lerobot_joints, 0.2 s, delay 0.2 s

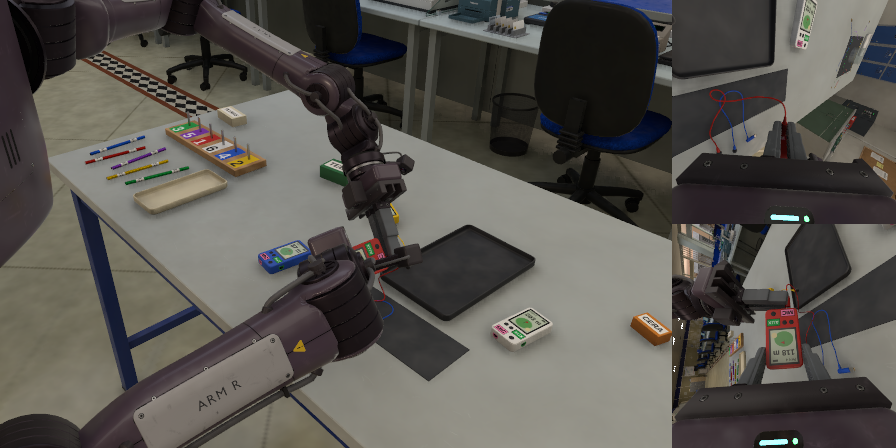R joints 38 1 -45 75 -62 -17 -88, 464 224 136, -2 85 -53, 44 -47 -77, 49. L joints 78 78 -102 95 -28 30 -24, 524 295 124, 36 -68 -64, 49 -45 75, 8. Torso joints 757. Camera 530 -456 636, -10 84 -53, 99 12 0
{"right_j1.pos": 37.9, "right_j2.pos": 0.6, "right_j3.pos": -44.8, "right_j4.pos": 74.8, "right_j5.pos": -61.9, "right_j6.pos": -16.9, "right_j7.pos": -88.1, "right_grip.pos": 45, "left_j1.pos": 77.6, "left_j2.pos": 77.9, "left_j3.pos": -101.9, "left_j4.pos": 94.8, "left_j5.pos": -28.2, "left_j6.pos": 29.8, "left_j7.pos": -24.3, "left_grip.pos": 7, "t1.pos": 757.0}

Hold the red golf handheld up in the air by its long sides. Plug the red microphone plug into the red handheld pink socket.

{"right_j1.pos": 37.6, "right_j2.pos": 0.4, "right_j3.pos": -44.6, "right_j4.pos": 75.1, "right_j5.pos": -59.5, "right_j6.pos": -17.2, "right_j7.pos": -88.9, "right_grip.pos": 36, "left_j1.pos": 73.5, "left_j2.pos": 78.8, "left_j3.pos": -102.1, "left_j4.pos": 95.3, "left_j5.pos": -20.5, "left_j6.pos": 34.4, "left_j7.pos": -24.3, "left_grip.pos": 0, "t1.pos": 757.0}
